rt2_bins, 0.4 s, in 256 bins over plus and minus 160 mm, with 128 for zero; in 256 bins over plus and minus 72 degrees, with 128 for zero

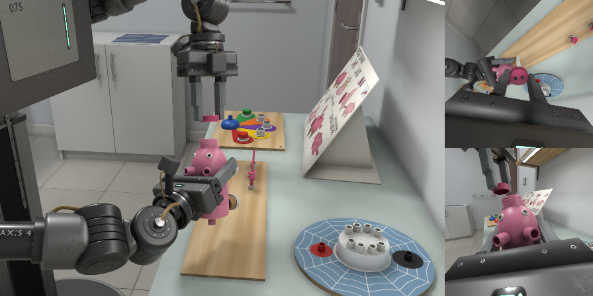R 556 -73 939, 14 98 17, 96 -18 23, 65. L 522 -15 1017, 14 -28 -95, 62 77 -13, 37. Camera 832 -777 1305, -32 86 -40, 94 35 1

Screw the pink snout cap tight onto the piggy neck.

0 128 128 128 128 128 128 127 139 95 127 123 127 132 255
